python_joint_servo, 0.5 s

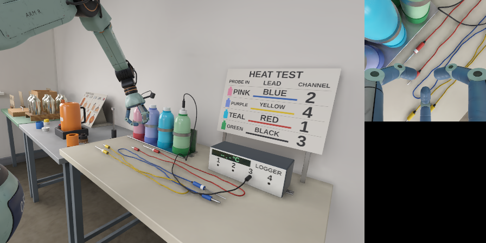R joints -35 45 80 -33 53 -147, 520 270 140, 21 -30 -93, -91 -40 -8, 32, tips 0 -24 133, 21 12 132, -21 13 132. Torso joints 282. Base. Camera 97 -516 345, 63 75 -20, 77 -64 6
arm.servo_j([-0.618, 0.785, 1.401, -0.574, 0.930, -2.561])
arm.gripper.move(0.032)
arm.move_thumb(0.000, -0.024, 0.133)
arm.move_index(0.021, 0.012, 0.132)
arm.move_middle(-0.021, 0.013, 0.132)
torso.move(0.282)
base.move(0.000, 0.000, 0.000)

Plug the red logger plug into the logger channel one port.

arm.servo_j([-0.491, 0.847, 1.423, -0.062, 0.707, -2.727])
arm.gripper.move(0.033)
arm.move_middle(-0.020, 0.013, 0.132)
